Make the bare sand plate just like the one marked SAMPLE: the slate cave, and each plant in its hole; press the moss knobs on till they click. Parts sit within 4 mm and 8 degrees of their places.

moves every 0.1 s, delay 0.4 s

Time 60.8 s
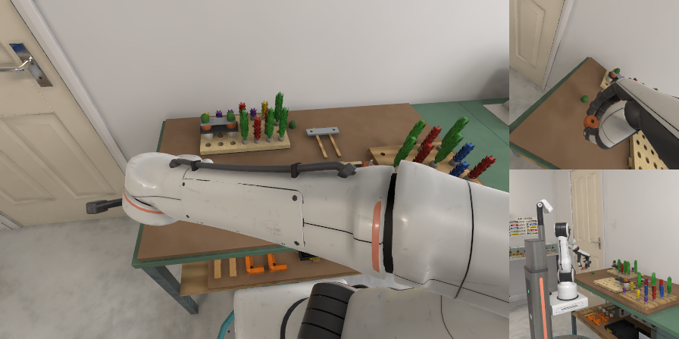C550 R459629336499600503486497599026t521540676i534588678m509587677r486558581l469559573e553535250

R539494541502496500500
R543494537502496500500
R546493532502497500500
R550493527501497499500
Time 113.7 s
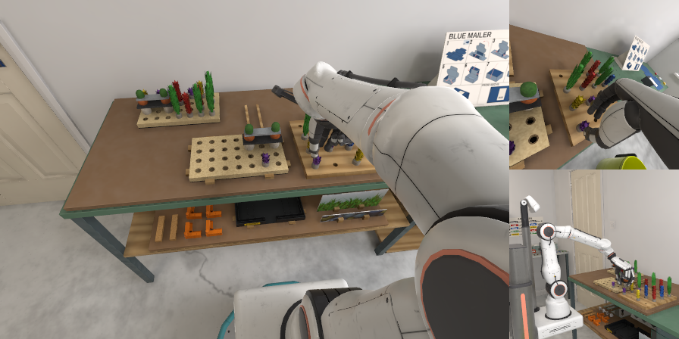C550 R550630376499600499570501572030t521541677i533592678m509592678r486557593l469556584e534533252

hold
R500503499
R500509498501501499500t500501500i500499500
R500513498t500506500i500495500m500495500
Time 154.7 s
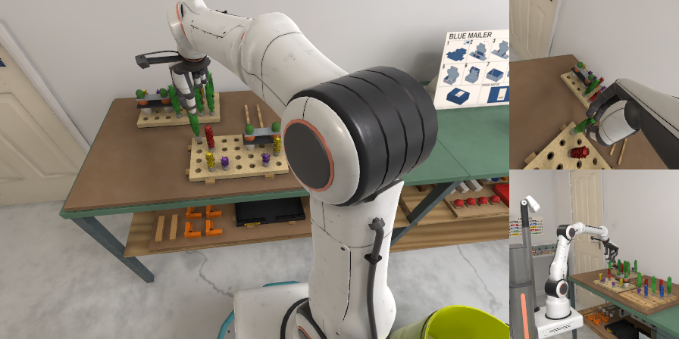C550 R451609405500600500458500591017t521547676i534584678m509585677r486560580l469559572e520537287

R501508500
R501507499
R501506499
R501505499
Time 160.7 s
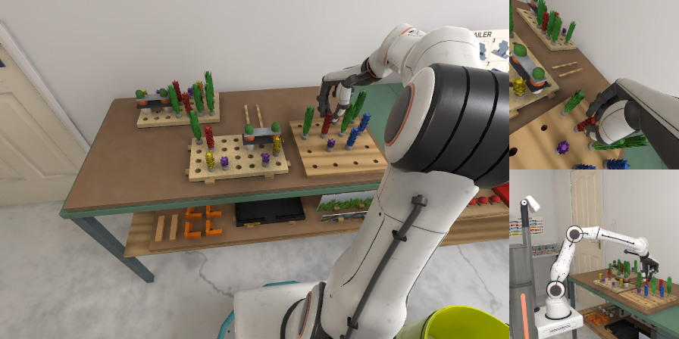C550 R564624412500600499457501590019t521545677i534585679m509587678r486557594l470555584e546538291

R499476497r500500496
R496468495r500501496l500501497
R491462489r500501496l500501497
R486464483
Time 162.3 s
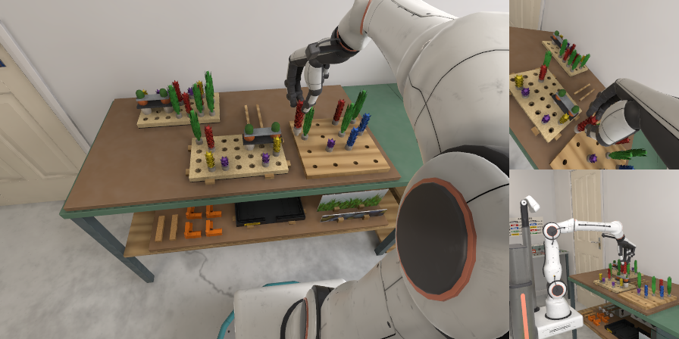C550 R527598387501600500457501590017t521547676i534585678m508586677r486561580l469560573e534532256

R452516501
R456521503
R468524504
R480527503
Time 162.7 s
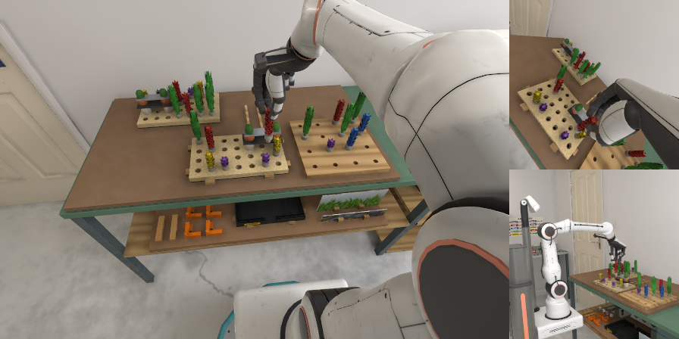C550 R505600383501600499457501590017t521547676i534585678m508586677r485561580l469560573e535533254

R490525502
R498518501
R501510500
R502506500
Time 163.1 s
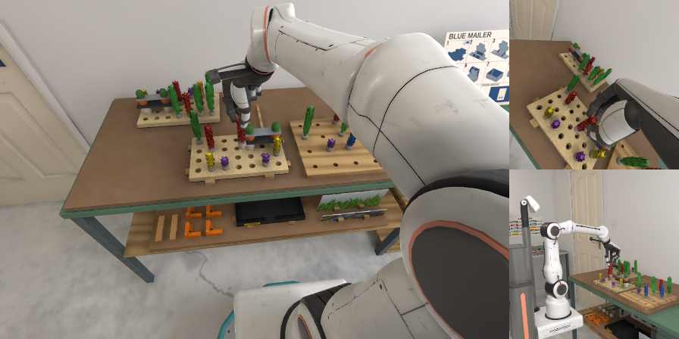C550 R488610385502600499457501590017t521548676i534585678m508586677r485561580l469560573e535532260

R502503500
hold
R501500499
hold
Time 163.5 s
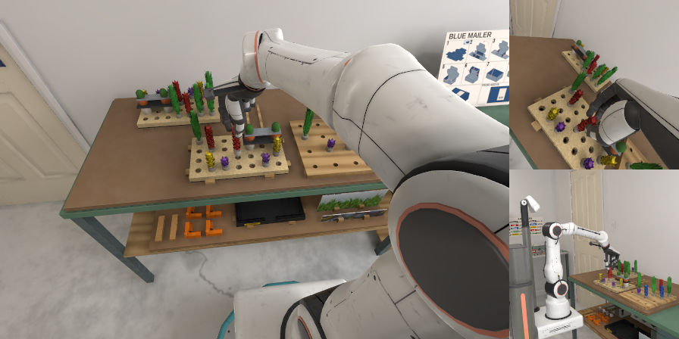C550 R486617385501600499457501590017t521548676i534585678m508586677r485561580l469560573e534532261

hold
hold
R500500501
R500501502
R500502503
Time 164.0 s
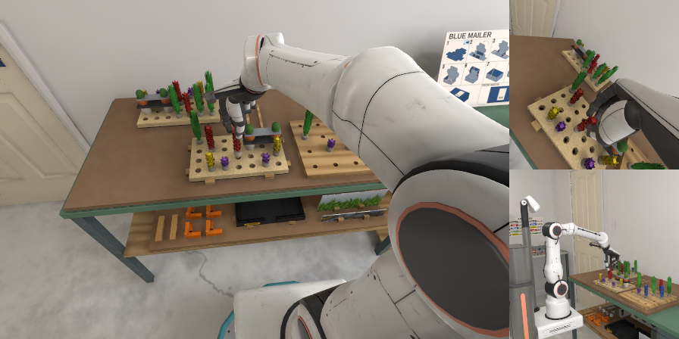C550 R486618385500600500457501590017t521548676i534585678m508586677r485561580l469560573e534532261

R501502502
R501503502
R501505502
R501507502
R501508500
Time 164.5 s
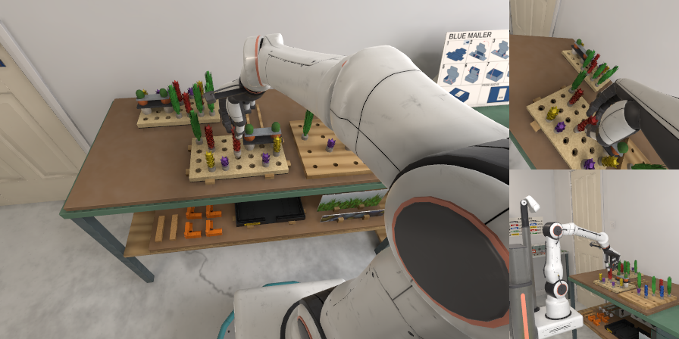C550 R486619386501600499457501590017t521548676i534585678m508586677r485561580l469560573e534532263

R501508499
R501507499
R501504499
R500502499
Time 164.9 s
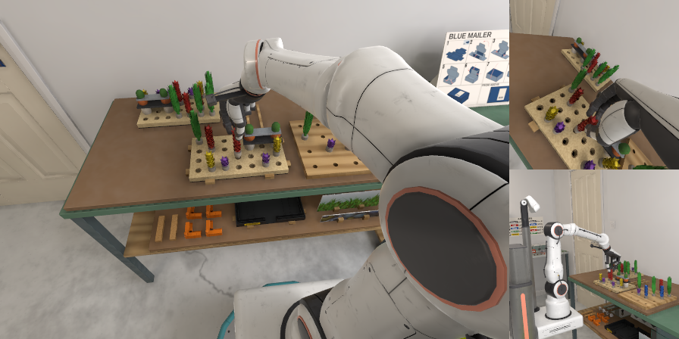C550 R486622387500600499457501590017t521548676i534585678m508586677r485561580l469560573e533532264

hold
hold
R501500500t501508498
Rt501504499i499498499m500498499
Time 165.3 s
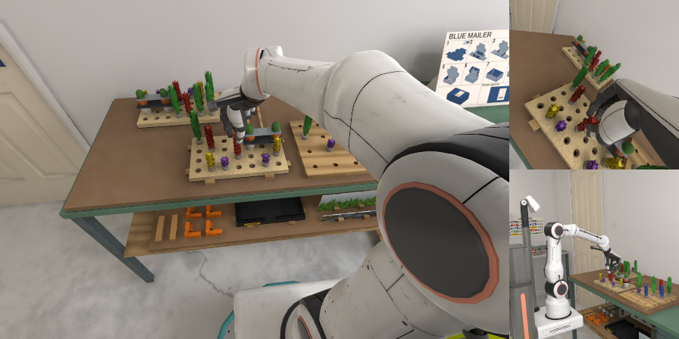C550 R486624387500600500457501590017t521548676i534585678m508586677r485561580l469560573e533532264

R501499500t500499500i500501500m500501500
hold
Rt500498500i500502500m500502500
Rt500498500i500502500m500502500
Rt500497500i500503500m500504500
R500494499t500497500i500505500r500499502l500499502
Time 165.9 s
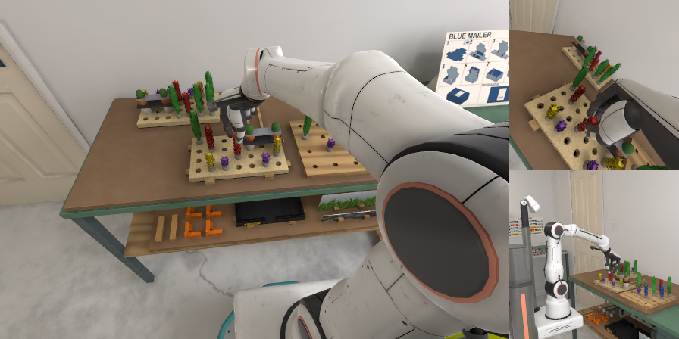C550 R486624387501600499457501590019t521546676i534586678m508587677r485561580l469560573e533532264

R500487499t500497500r501496505l501497504
R505480500r500497509l501497508
R511475501500501500500t501499500r500500506l501499505
R522476502r500500504l500500504
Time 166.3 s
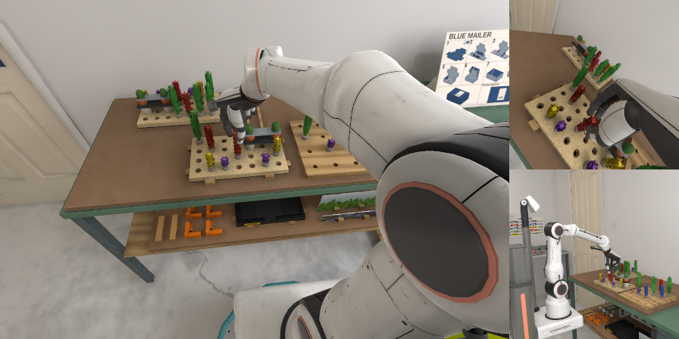C550 R486623387500600500457501590026t521543676i534589678m508591677r485561580l469560573e533532264

R535478503500502500500r500500503l500500502
R546484505500503500500l500500502
R551487506500503500500r500500503l501500502
R552491506500503500500r500500503l501500502
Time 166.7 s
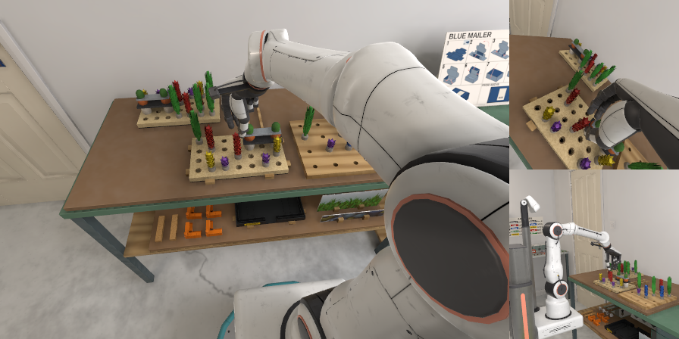C550 R491614387500600500458500591029t521541676i534592678m508592677r486558588l469557580e534532261

R552493506500504499500
R554495506499504499500r500499502l500499501
R553496505499503499500
R553498506500503499500l501499501
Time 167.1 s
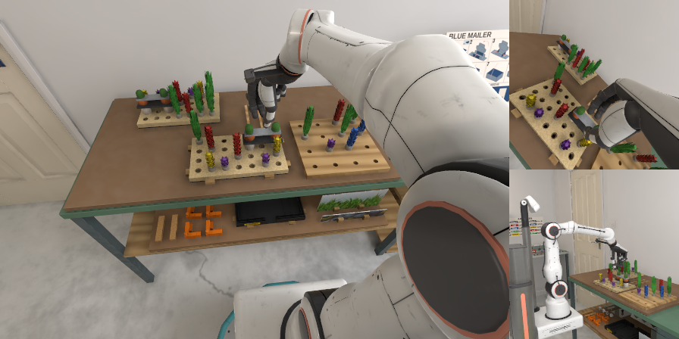C550 R512608390499600500462499592029t521541676i534592678m508592677r486558592l469557583e534532259

R552501506500504499500
R551506506500504499500
R550512505500503499500
R546518505500503499500
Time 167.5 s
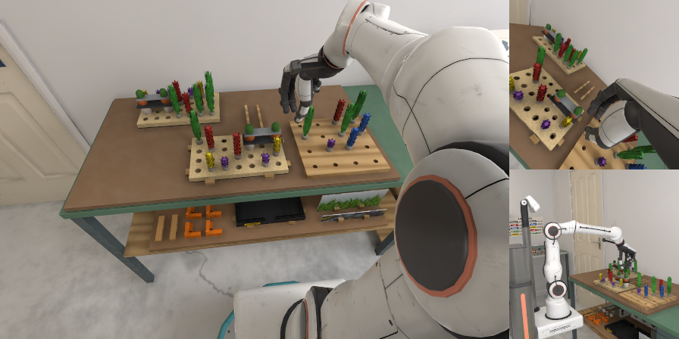C550 R535606392499600500467500594029t521541676i534592678m508592677r486557594l469556584e534532261

R538524504500503499500
R527530503
R518536502500501498500
R510533501
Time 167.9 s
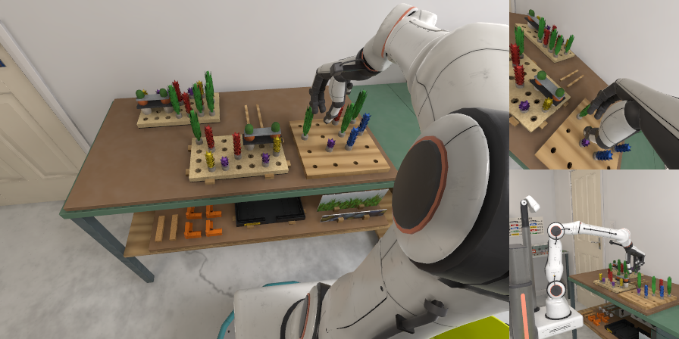C550 R557611394499600500471500596029t521541676i534592678m508592677r486557594l470555585e536533268

R504526499500501499500
R501516499
R500510499
R499504500
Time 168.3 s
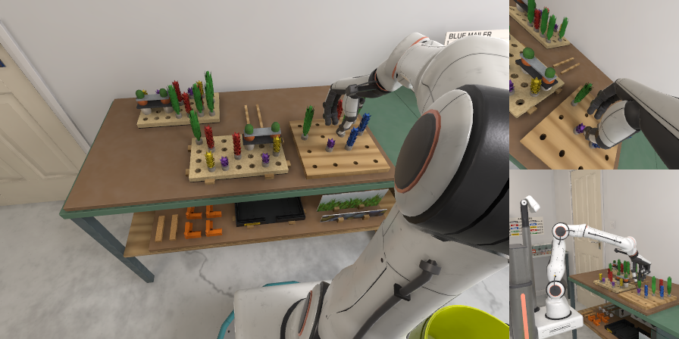C550 R566626395500600499473501596029t521541676i534592678m508592677r486557594l470555585e540533274

R499502499
hold
hold
hold
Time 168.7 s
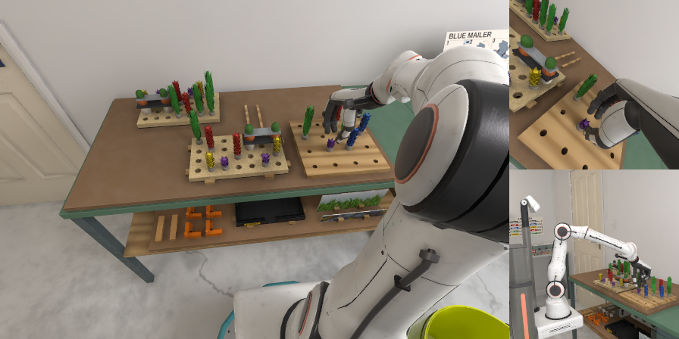C550 R566631395500600499474501597029t521541676i534592678m508592677r486557594l470555585e540534276

R499505499
R499514499m501501500
R499519499t500504500i500495500m501496500
R499517499
R500510499t500504500i500495500
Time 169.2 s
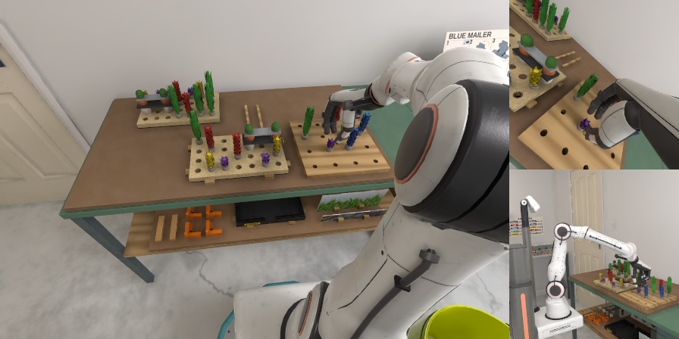C550 R566631395500600499474501597029t521541676i534592678m508592677r486557594l470555585e540534276

R500503499501500500500t500503500i500495500m500496500
Rt500503500i500495500
Rt500499500i500498500m500500501
Rt500503499i499499499m499500500r500500499
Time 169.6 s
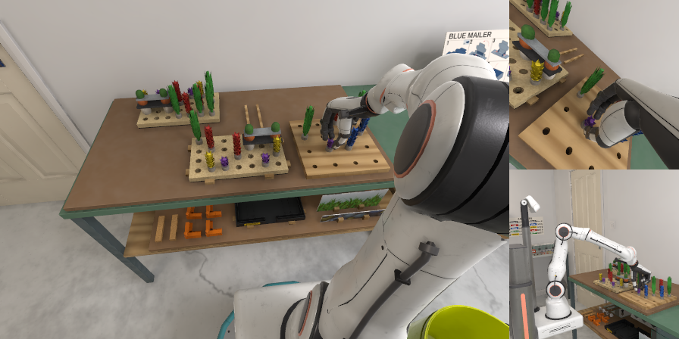C550 R565639394500600499474501596022t522545676i534588678m509588677r486557594l470555585e541534278

Rt500507498i499498499m499498499r500500496l500501497
Ri499497499l501500496
R500495499t500505499m500499499r500500496l501501496
R500487499m500498499r500500496l501501496
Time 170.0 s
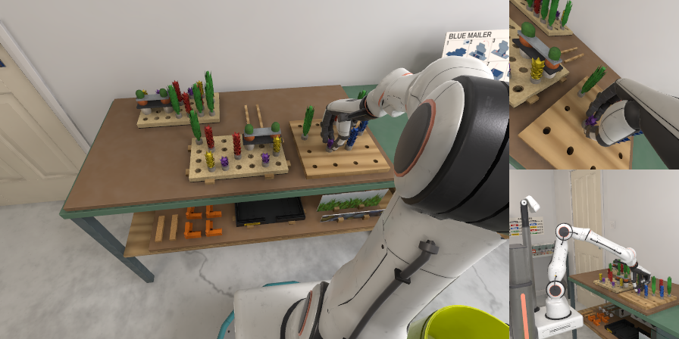C550 R565639395500600500474500596020t522545677i534585678m509587678r486557594l470555585e541534278

R499476499t501505499r500500496
R496467498t501506499i499496499m500497499r500501496l500501497
R490462496500501500500t501507498r500501496l500501497
R482463494500503500500r500501496l500501497
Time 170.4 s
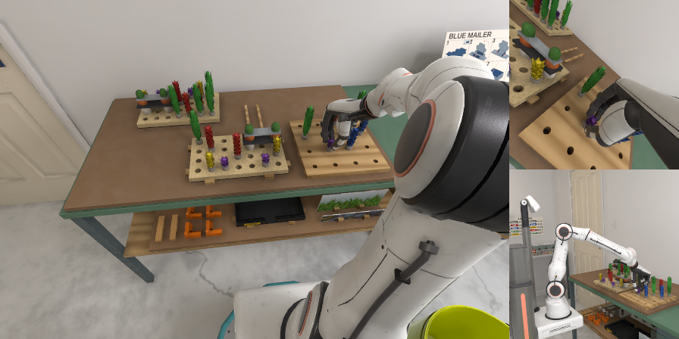C550 R565638394500600500474500596018t521546676i534585678m509587677r486557589l470556580e541534277

R473466492499504500500t501508498i500495498m500497499r500501496l500501497
R464473489499505500500t501508498m500496499l500501497
R458481487500506500500r499502498
R453487485500507500500t501509498i499495499r499502498
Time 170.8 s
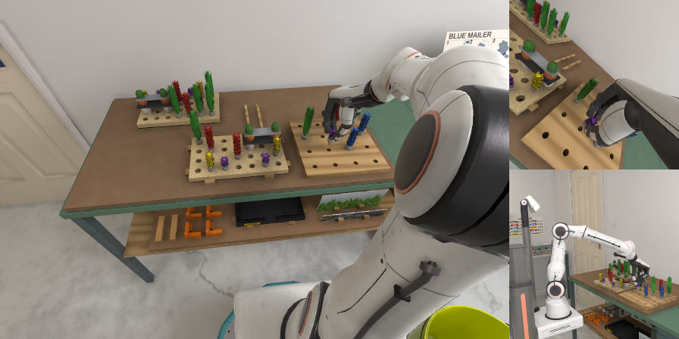C550 R562624393500600500475500597018t521547676i533585678m509586677r486558584l470558576e537533269

R450493485499507501500
R450497485499507501500r500502499
R450501485500507501500
R451503485500507501500
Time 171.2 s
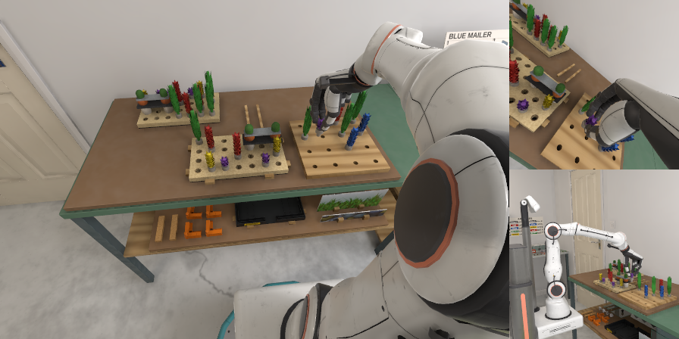C550 R546614389501600500484500599017t521547676i534584678m509586678r486559581l469559573e533532257

R451507485500507501500
R451511485500507501500
R456517487499507501500
R462522489499506501500
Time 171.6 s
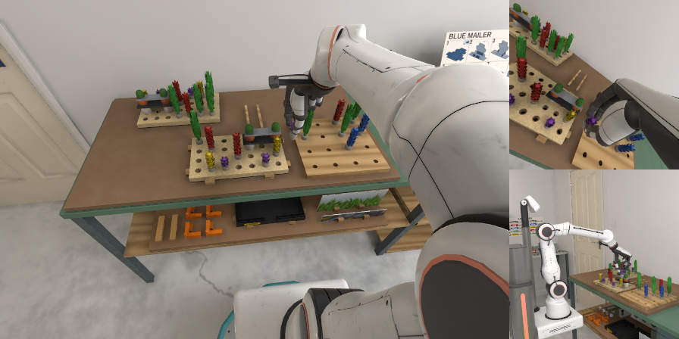C550 R524613383501600500495500600017t521547676i534584678m509586678r486561580l469559572e535533248

R472527492500504501500
R484529495500502501500
R493524498
R498517499
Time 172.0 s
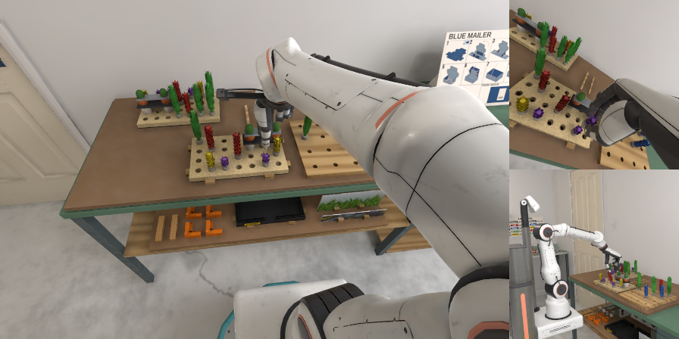C550 R504619377501600500505500600017t521547676i534584678m509586678r486561580l469559572e539533249

R500509499
R501505499
R501502500
hold
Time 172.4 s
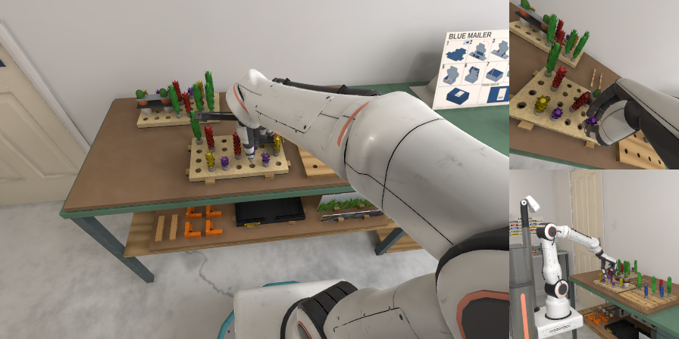C550 R497630376501600500508500600017t521547676i534584678m509586678r486561580l469559572e538533253

R501500500
hold
hold
hold
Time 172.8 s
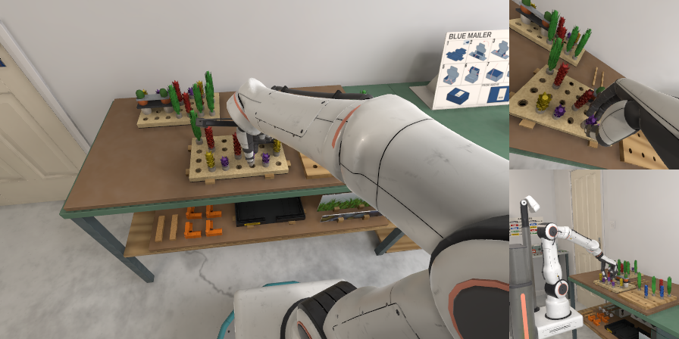C550 R497632376500600500508500600017t521547676i534584678m509586678r486561580l469559572e538533253

R501500500
R502501502
R502502503
R502502502
R502503501
R503505502
R503507502
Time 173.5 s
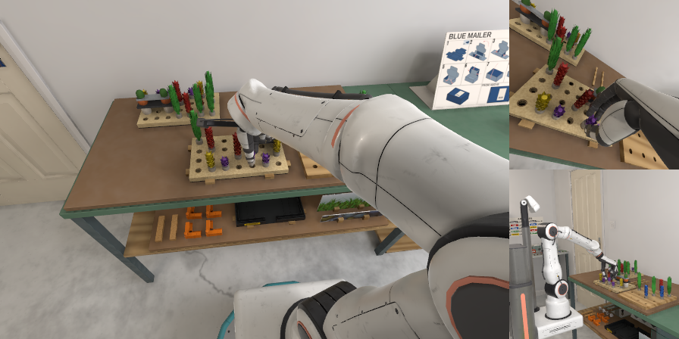C550 R498633376500600500508500600017t521547676i534584678m509586678r486561580l469559572e537533254

R501508500
R500508499
R500508499
R501506500
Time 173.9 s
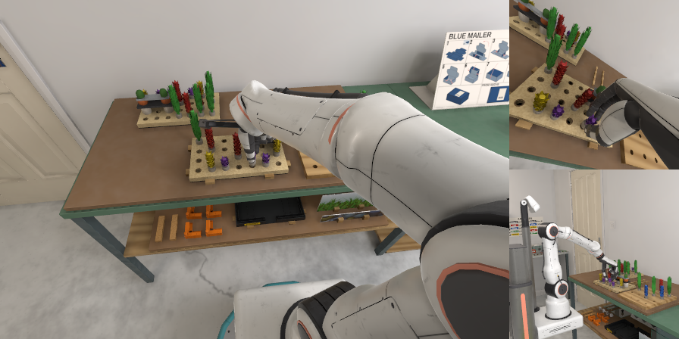C550 R499635377500600500508500600017t521547676i534584678m509586678r486561580l469559572e537532255

hold
hold
hold
R501500500t500504499i499498499m500498499
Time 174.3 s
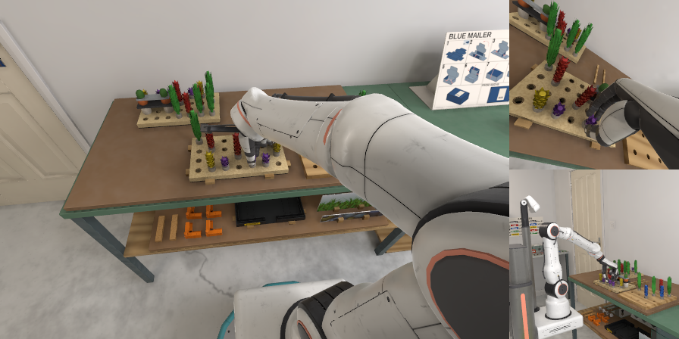C550 R498639377500600500508500600017t521547676i534584678m509586678r486561580l469559572e536532257

Rt500499500i500501500m500501500
R501499500
Rt500499500i500502500m500502500
Rt500498500i500502500m500502500
Rt500497500i500504500m500504500
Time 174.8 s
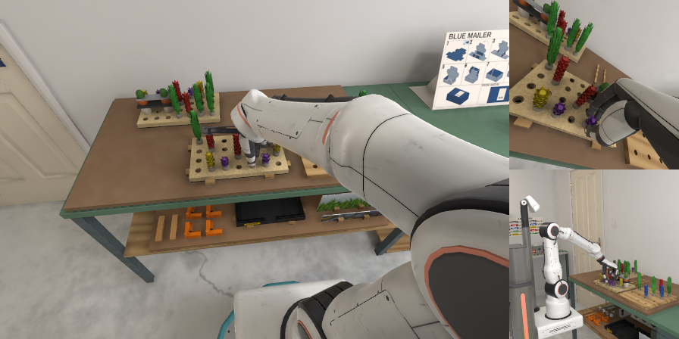C550 R499639377500600500508500600018t521546676i534585678m509586678r486561580l469559572e536532257

R500494500t500496500i500506500m500504500r500498505l500500504
R500486499l500499505
R503475500r500496506l501496506
R506464502r500498507l501497506
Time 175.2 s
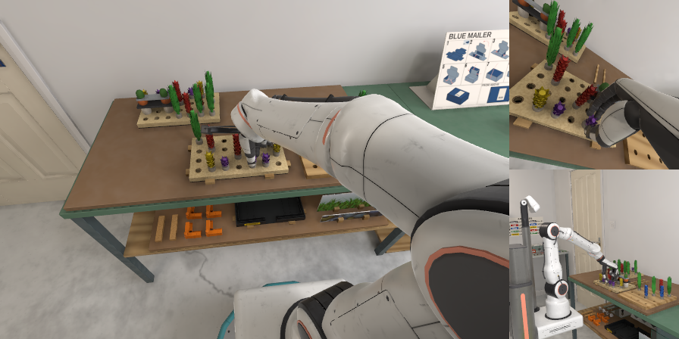C550 R499639377500600500508500600024t521543677i534588678m509589678r486561580l469559572e536532257

R514459506r500499506l500500504
R524461510r500501505l500501504
R534467515r500500503l501500503
R542474519r500500503l501499503
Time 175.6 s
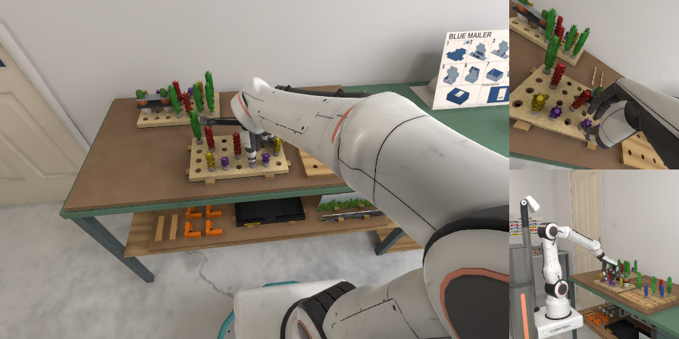C550 R500628378500600500508500600030t521541676i534592678m509592678r486557587l469556579e538533253

R546481521
R548486522
R550489522
R550491522
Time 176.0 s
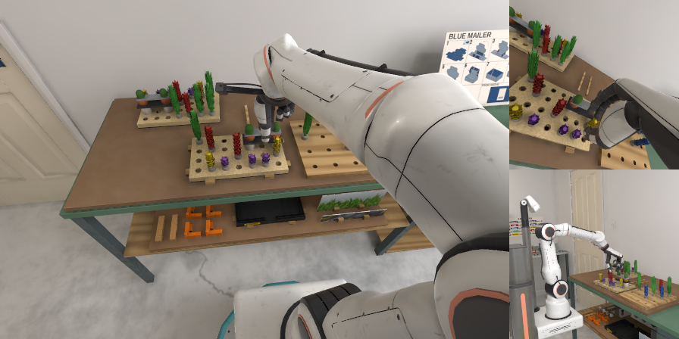C550 R513614384500600500508500600030t521541676i534592678m509592678r486557593l470556584e536533251

R550492522
R549493522
R549493522
R550493522
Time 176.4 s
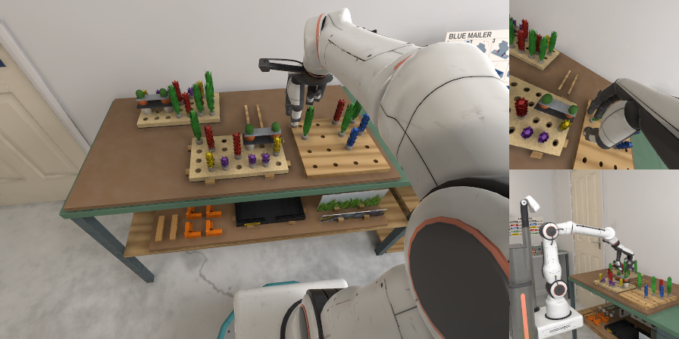C550 R535608393499600499508501600030t521541676i534592678m509592678r486557594l470556585e534532258

R549494522
R550494522
R546495520
R539497517
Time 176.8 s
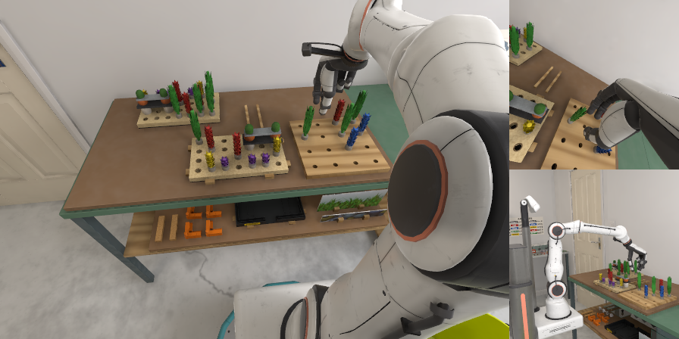C550 R557605403500600499508501600030t521541676i534592678m509592678r486557594l470556585e536533270

R530501513
R518507507
R507509502
R501507500
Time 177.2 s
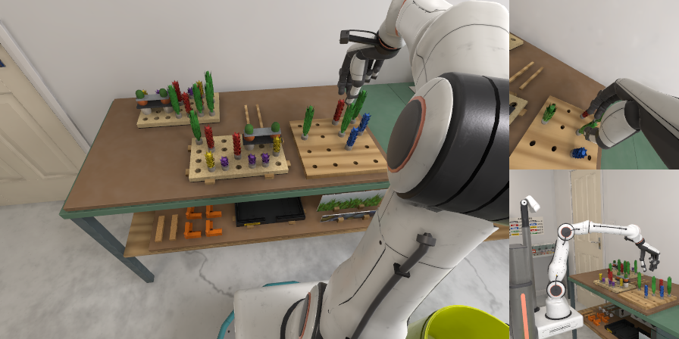C550 R577604412500600499508501600030t521541676i534592678m509592678r486557594l470556585e542535283

R500504499
R500502499
hold
R499500499
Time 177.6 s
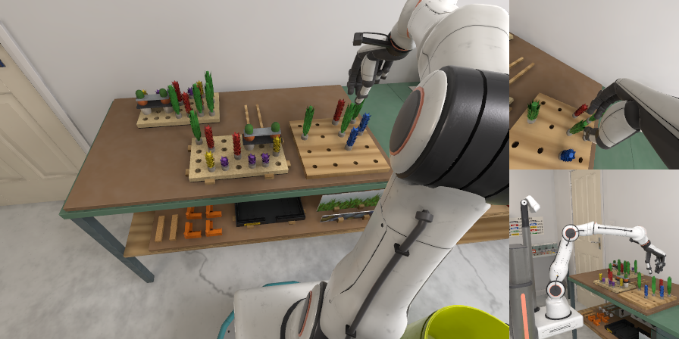C550 R582607414500600499508501600030t521541676i534592678m509592678r486557594l470556585e544536286

hold
hold
hold
R499505499
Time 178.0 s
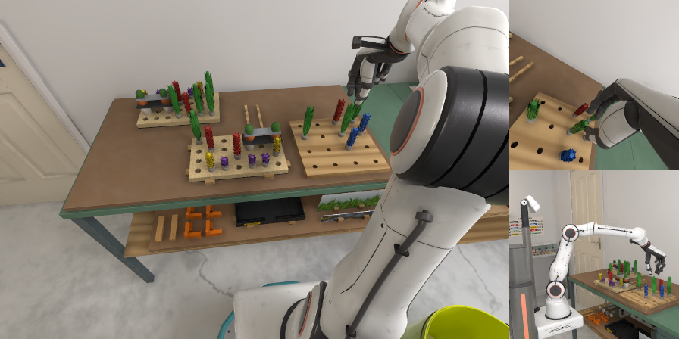C550 R582608414500600500508500600030t521541676i534592678m509592678r486557594l470556585e544536286

R498513499i500499500
R498518499t500505500i500495500m500495500
R499515500500501500500
R499510499i500495500m500495500
R499504499500500500500t500504500i500495500m500495500
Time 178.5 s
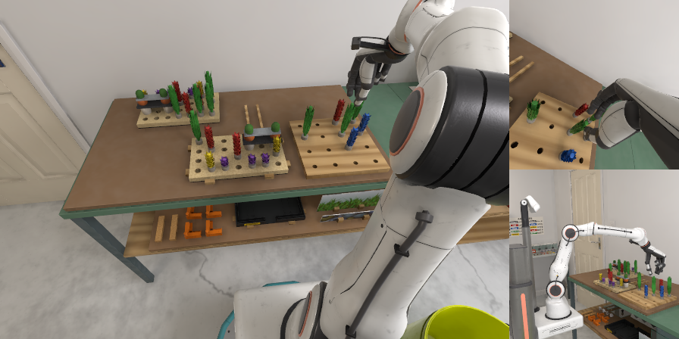C550 R581610414500600500508500600030t521541676i534592678m509592678r486557594l470556585e544536286

Rt500504500i500495500m500495500
Rt501500500i500499500m500499500
Rt500504499i499498499m500499499r500500499l500500499
Rt501508497i499497498m500498498r500500496l500500496
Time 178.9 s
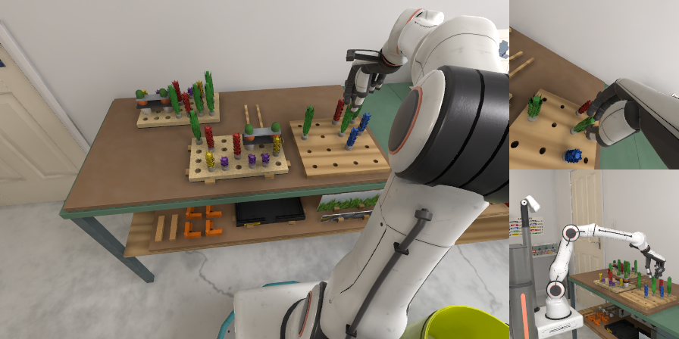C550 R581616414500600499509501600020t521545677i534587678m509587678r486557594l470556585e544537286

Rt501511497i499495498m500496498l501500496
R500494499t501509497r500500496l501501496
R500485499t501509498r500500496l501501496
R494480501m500495498r500500496
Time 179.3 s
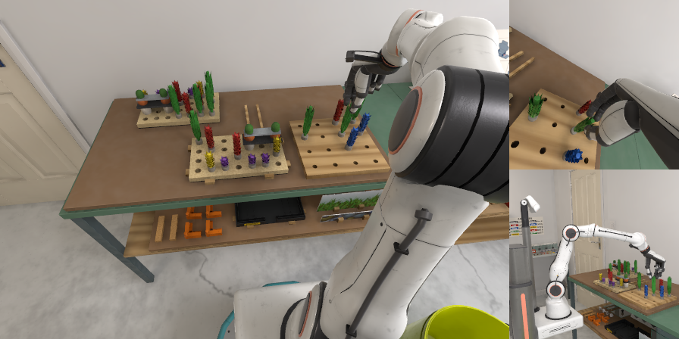C550 R581616414500600499509501600018t521546677i534585678m509585678r486557593l470556583e544537287

R483481504500499500500r500501496l501501497
R469485508r499501496l500501497
R457489511500498500500
R448494511i499495499r499501496l500501497
